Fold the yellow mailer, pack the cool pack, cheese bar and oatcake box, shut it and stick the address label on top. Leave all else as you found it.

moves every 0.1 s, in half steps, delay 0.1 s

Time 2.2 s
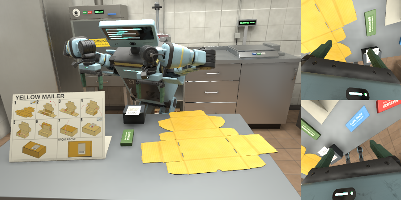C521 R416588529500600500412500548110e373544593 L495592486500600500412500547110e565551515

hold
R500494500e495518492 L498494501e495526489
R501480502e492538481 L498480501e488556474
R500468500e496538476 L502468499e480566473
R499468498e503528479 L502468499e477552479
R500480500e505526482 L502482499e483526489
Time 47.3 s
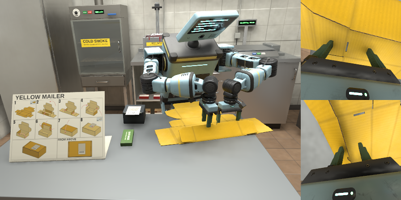C521 R565632495500600507481493598045e493581519 L601642512501600499402501482104e664574552

R491496494
R497458473
R505428453506500501500
R504422455502492499486
R489436472496476498500
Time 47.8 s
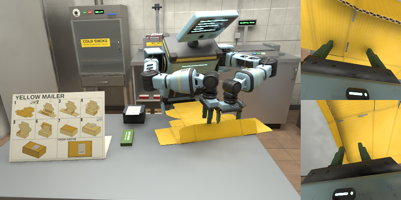C521 R565619488499600508479492597044e497574518 L601642512501600499402501482104e664574552

R475460490495460496500
R464484507497450495500
R460498516497446495500
R458504520497444495500
R458502520497442495500
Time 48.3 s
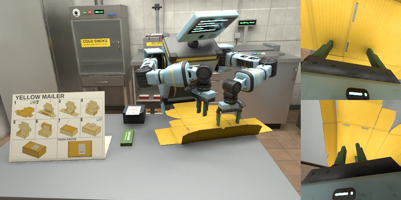C521 R556614490501600503438498579030e486573519 L601642512501600499402501482104e664574552

R458502520497442495500
R458502520498444497500
R458504520498444497500e446500516
R458502520498444494500e447498518
R458502520498444494500
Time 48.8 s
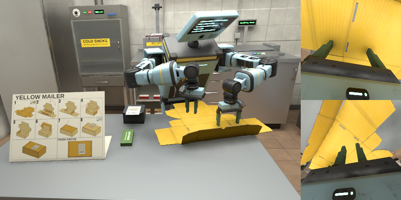C521 R544614497504600501407504536030e471574523 L601642512501600499402501482104e664574552

R457502521497442495500
R456506524498442497500
R451514532498448497500
R445530543498456494500
R443546552499470496500
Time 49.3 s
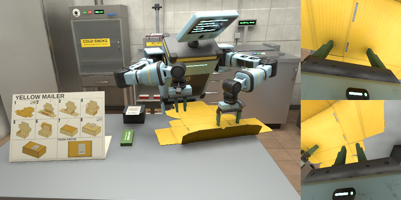C521 R531617505509600501401509487030e455577531 L601642512501600499402501482104e664574552

R446560557501486497500
R460574548
R475586528
R490580511e487524516
R498562501e497518507
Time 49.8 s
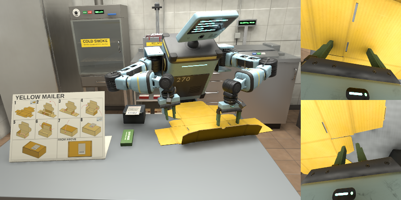C521 R522636516510599502402510481030e444584541 L601642512501600499402501482104e664574552

R502544499e499514503
R502532499
R502522499
R501516497
hold
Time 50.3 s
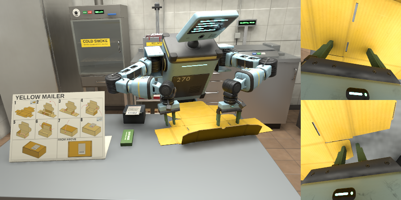C521 R522642516509600501402509481030e444586541 L601642512501600499402501482104e664574552

hold
R509510503501502497500
R517506508501504497500
R523504509
R522504507503502498500
R517504503
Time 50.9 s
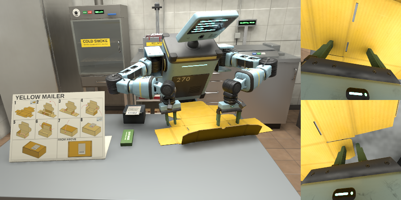C521 R524642517509600501402509483030e446587539 L601642512501600499402501482104e664574552

R513502501
R510494501501500494500
R513482501
R516470502502500492500
R520464501503500486500
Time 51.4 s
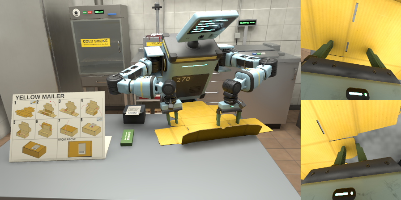C521 R525640518510600501402510484031e446586539 L601642512501600499402501482104e665574552

R527460501502498482500
R534456504503498479500
R547456505504500476500
R555460507504500473500
R565470508505498475500
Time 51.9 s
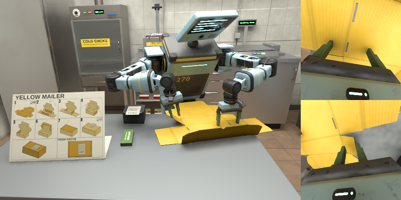C521 R531627519524597503404524484031e445583539 L601642512501600499402501482104e665574552

R570484509504498481500e526502478
R576502510
R573520510
R562542507500500507500
R551560505499500520500
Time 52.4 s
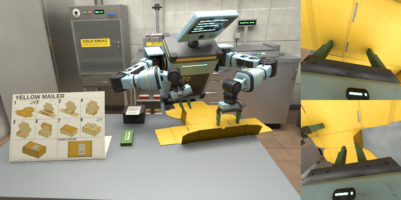C521 R549623522533594505407534484030e457585531 L601642512501600499402501482104e664574552

R548554504495500525500
R541550504494500528500
R530550502495500522500
R517538501498500516500
R496488498
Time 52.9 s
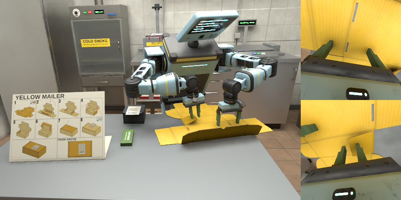C521 R559638523512599502402512483030e476588523 L601642512501600499402501482104e664574552

R477436494499500503500
R457412490
R444416484500500500470e449448514
R440430467501500502500
R448448446501500504500
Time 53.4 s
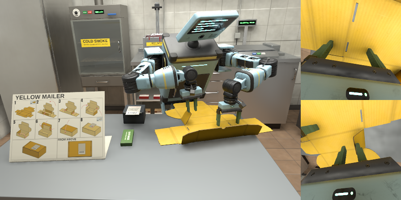C521 R549620521510600501402510484020e466577525 L601642512501600499402501482104e664573552

R462468420499500510500
R475480399498500511500
R484488391498500511500
R491494387494500509500
R502498386492500505500
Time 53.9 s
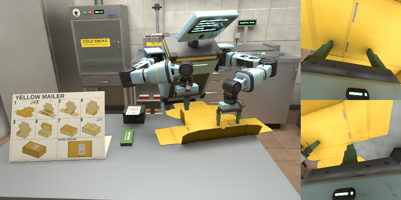C521 R541613498502600500401502483000e470573524 L601642512501600499402501482104e664573552

R509504386489500502500
R514506386487500499500
R517508386486500497500
R517506386486500497500
R517506394487500499500
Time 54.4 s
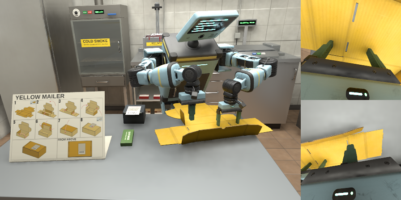C521 R543614468502600491401500483000e484571519 L601642512501600499402501482104e664573552

R510506431
R504506473496500501500
hold
R501502497
R502510496
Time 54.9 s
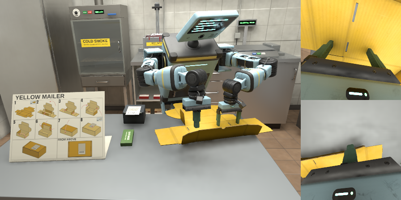C521 R545614457502599486401500483000e490571518 L601642512501600499402501482104e664573552

R502542496
R501578497
R499596498
R497594499502500499500
R478578507510500501500
